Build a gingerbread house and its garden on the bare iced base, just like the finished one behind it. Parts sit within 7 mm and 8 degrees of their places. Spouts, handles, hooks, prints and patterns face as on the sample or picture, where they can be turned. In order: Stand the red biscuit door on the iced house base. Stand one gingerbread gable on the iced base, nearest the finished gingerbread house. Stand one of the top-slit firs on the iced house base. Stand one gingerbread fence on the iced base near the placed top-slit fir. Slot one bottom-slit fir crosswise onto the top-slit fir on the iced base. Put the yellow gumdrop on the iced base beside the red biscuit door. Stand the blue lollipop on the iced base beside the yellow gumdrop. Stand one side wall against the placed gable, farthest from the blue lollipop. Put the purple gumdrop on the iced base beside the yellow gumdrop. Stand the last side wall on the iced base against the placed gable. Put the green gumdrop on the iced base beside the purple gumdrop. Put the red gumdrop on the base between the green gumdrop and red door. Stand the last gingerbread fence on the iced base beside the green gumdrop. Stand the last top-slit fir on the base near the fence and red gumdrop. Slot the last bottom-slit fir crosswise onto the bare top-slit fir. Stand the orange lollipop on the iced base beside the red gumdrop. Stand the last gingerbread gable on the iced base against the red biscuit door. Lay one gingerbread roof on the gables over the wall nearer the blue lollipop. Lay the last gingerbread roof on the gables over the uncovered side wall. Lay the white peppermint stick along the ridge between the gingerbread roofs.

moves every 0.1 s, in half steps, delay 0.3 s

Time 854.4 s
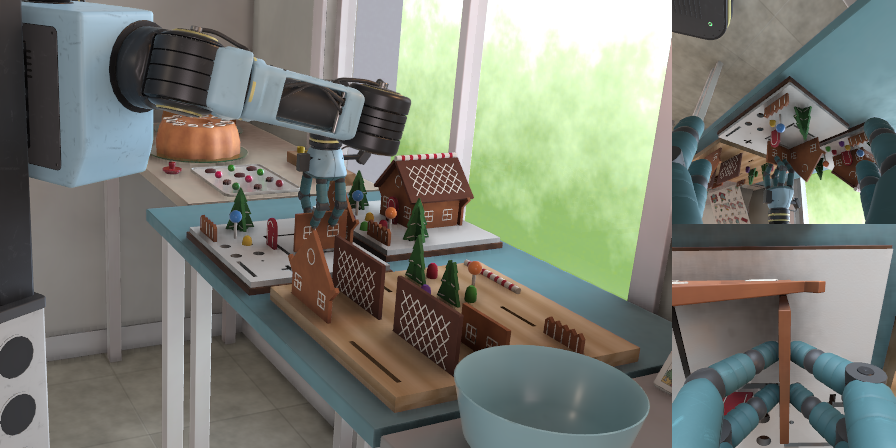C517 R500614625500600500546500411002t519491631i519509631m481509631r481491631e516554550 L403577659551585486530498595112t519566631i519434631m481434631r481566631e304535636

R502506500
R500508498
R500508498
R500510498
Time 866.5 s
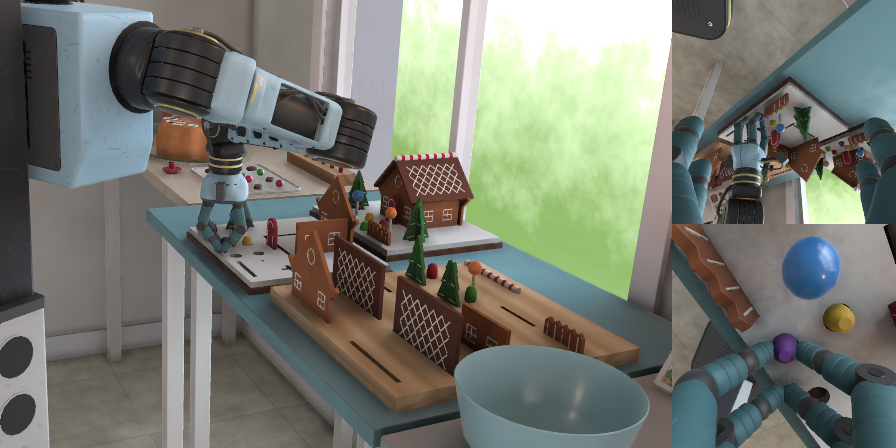C517 R455627622499600501600501495012t519487630i519515630m481505630r481494630e505563564 L403577659551585486530498595112t519566631i519434631m481434631r481566631e304535636

R502500496
R504500496
hold
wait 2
Rt500506498i500491497m500492496r500508496
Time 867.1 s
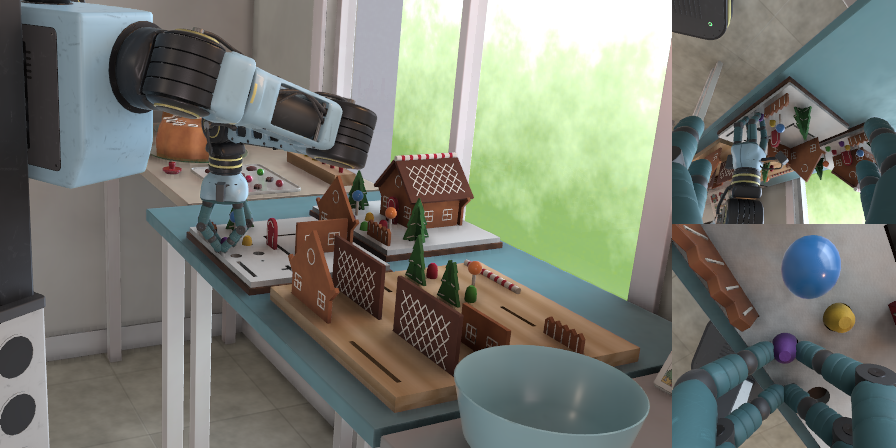C517 R455627622499600501600501495012t519487630i519515630m481505630r481494630e505563564 L403577659551585486530498595112t519566631i519434631m481434631r481566631e304535636

Rt500502499i500497499m500497499r500503499
Rt500499500i500501500m500501500r500499500
Rt500497500i500503500m500503500r500497500
Rt500496500i500504500m500505500r500496500
Rm500504500
Rt500499500i500503500
Rt500501500i500503500m500503500
R500496496
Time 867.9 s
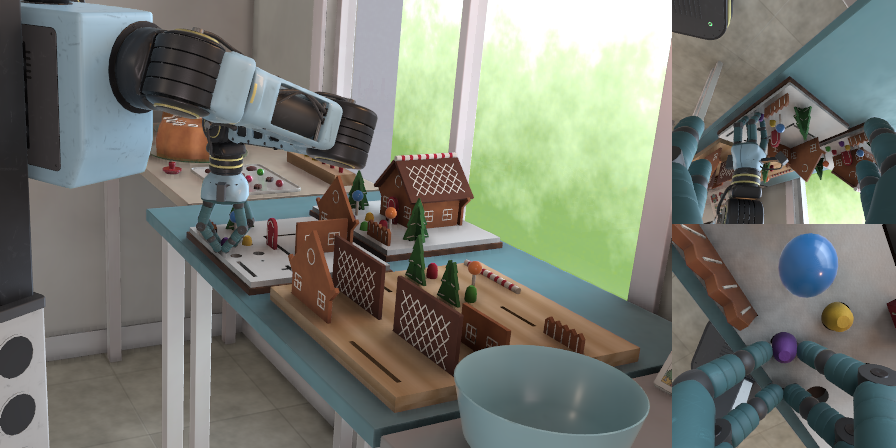C517 R456627622499600501600501495017t519484631i519517630m481507630r481491630e505563563 L403577659551585486530498595112t519566631i519434631m481434631r481566631e305535636

R500474496
R502444496i500500501m500504500r500496500
R507410491t500499500i500497500m500506500r500494500
R519390481500498500500m500506501
R539394459500496500500i500498500r500496500
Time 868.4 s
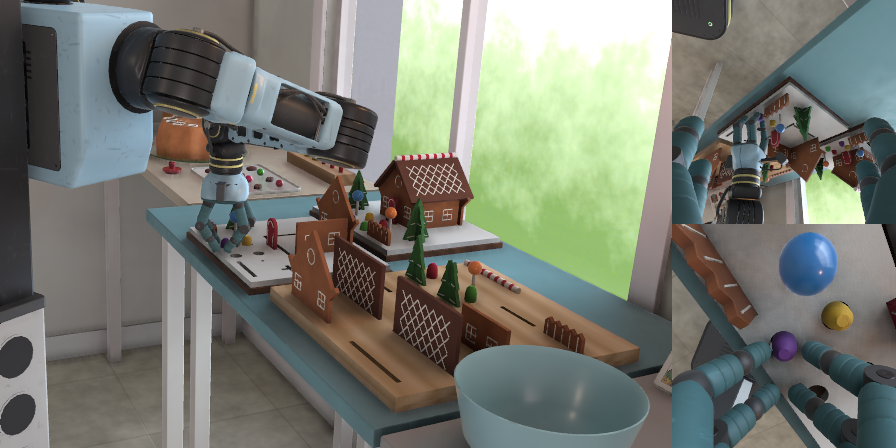C517 R456626622499600501600501495021t519483630i519521630m481511630r481489630e505563563 L403577659551585486530498595112t519566631i519434631m481434631r481566631e305535636

R564410439500492500500
R582442420498488500500
R594466409498486500500
R599486403498486500500m500501500
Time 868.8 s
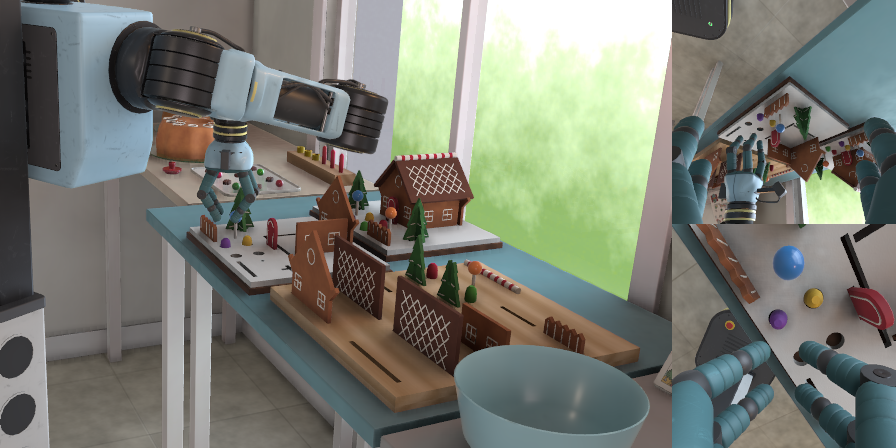C517 R458610619499600501600501496020t519482631i519518631m481517631r481484631e510556561 L403577659551585486530498595112t519566631i519434631m481434631r481566631e304535636

R601494400498486498500
R601496400498484498500
R599496401498484498500
R601496400498484500500
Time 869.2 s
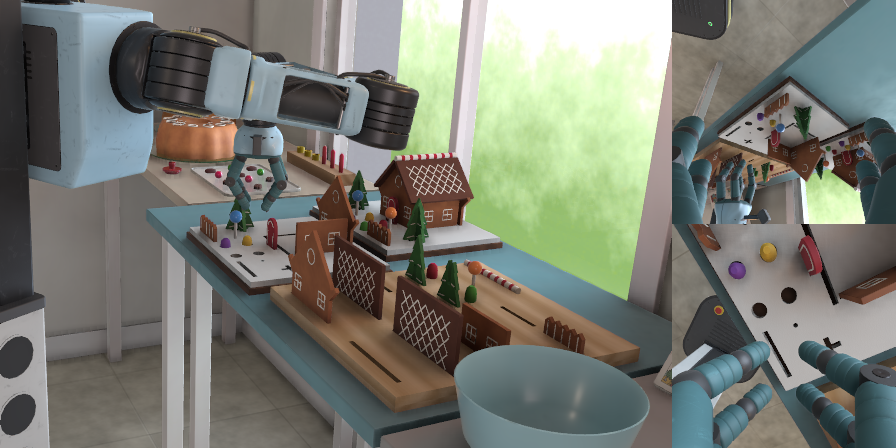C517 R473602605499600502600501503020t519482631i519518631m481517631r481483631e519551543 L403577659551585486530498595112t519566631i519434631m481434631r481566631e304535636

R601498400498484500500
R601496402498486500500
R599496403498486498500
R599496403498486498500
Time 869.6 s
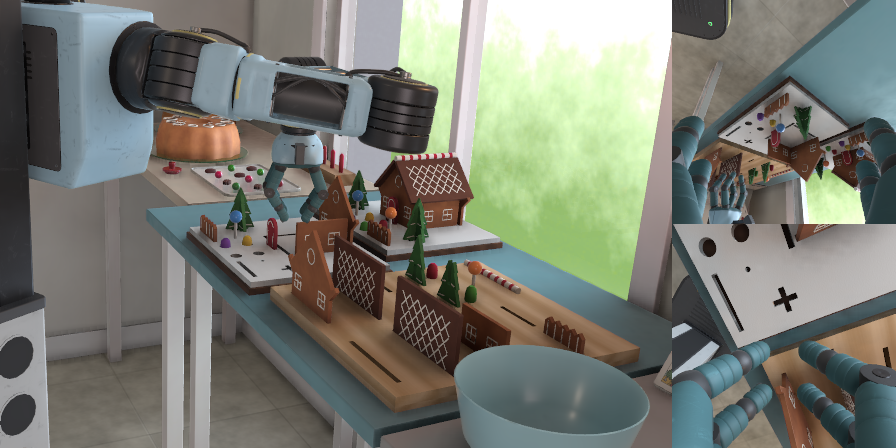C517 R490601589499600502599501513020t519482631i519518631m481518631r481483631e521546518 L403577659551585486530498595112t519566631i519434631m481434631r481566631e304535636

R599496403498484498500
R599496403498484498500
R599496403498484498500e450476423
R599496403500486498500e451482437
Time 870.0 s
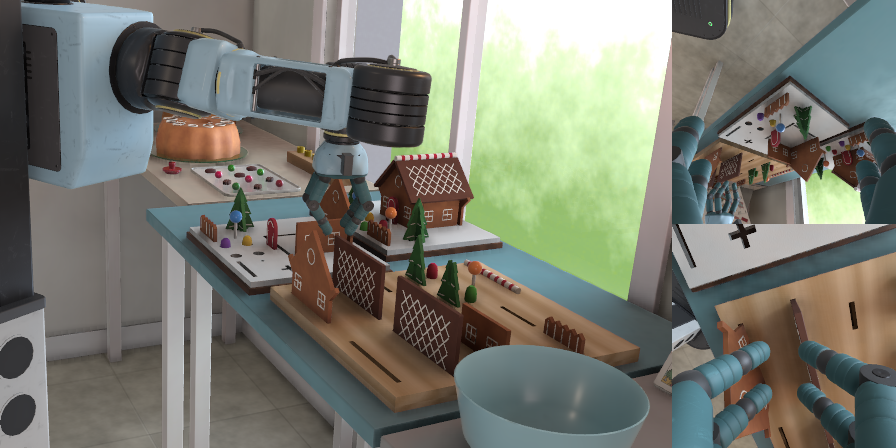C517 R508601572499600501598501521020t519482631i519518631m481518631r481483631e516540496 L403577659551585486530498595112t519566631i519434631m481434631r481566631e305535636

R599496403500486498500e456486449
R597496403498486498500e463490459
R597496403498484498500
R597496405498484498500
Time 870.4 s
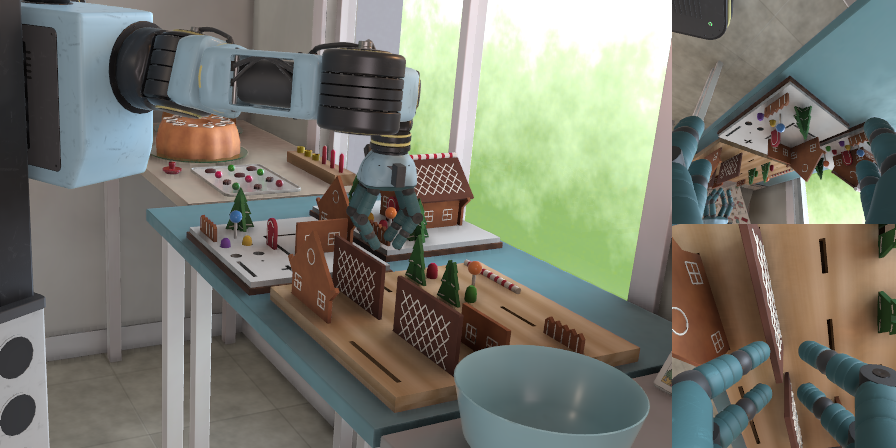C517 R525600556499600501595501530020t519482631i519518631m481518631r481483631e507535482 L403577659551585486530498595112t519566631i519434631m481434631r481566631e305535636

R597502405498486498500
R594520409498488498500
R584540416498490498500
R560558439500492498500
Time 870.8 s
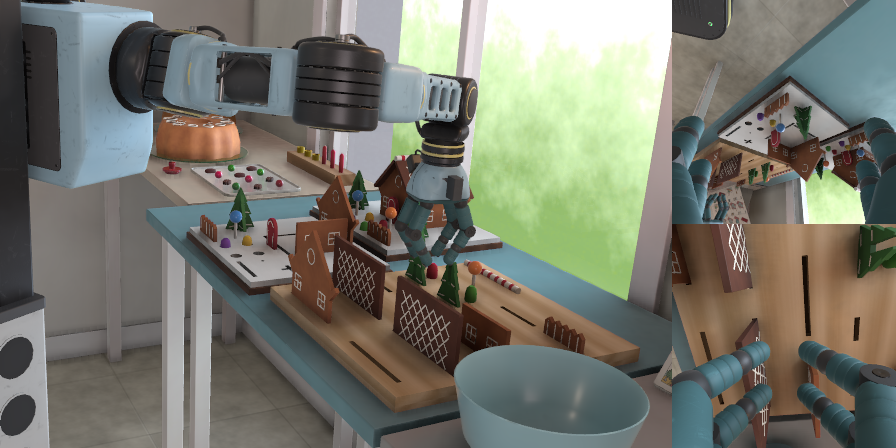C517 R542599539499600501592501539020t519482631i519518631m481518631r481483631e501533476 L403577659551585486530498595112t519566631i519434631m481434631r481566631e305535636

R534562465
R513546485
hold
hold
